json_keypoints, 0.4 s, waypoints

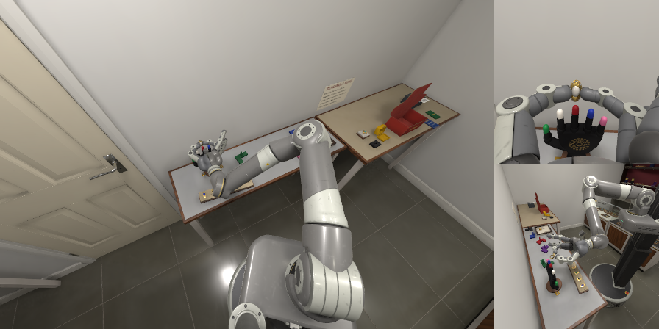R 549 515 296, 78 62 1, 62 -78 2, 12, tips 0 -19 159, 30 123 158, 0 16 160, -30 123 158. Camera 11 171 952, 57 12 -82, 20 -98 0
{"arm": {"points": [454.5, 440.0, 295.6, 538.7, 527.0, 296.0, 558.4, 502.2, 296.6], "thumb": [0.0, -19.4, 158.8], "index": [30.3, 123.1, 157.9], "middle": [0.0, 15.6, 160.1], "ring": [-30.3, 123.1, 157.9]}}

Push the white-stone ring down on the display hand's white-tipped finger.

{"arm": {"points": [447.2, 465.4, 267.5, 535.0, 547.8, 267.1, 547.4, 532.1, 267.8], "thumb": [0.0, -6.5, 151.5], "index": [30.3, 124.4, 156.6], "middle": [0.0, -3.1, 149.8], "ring": [-30.3, 124.4, 156.6]}}
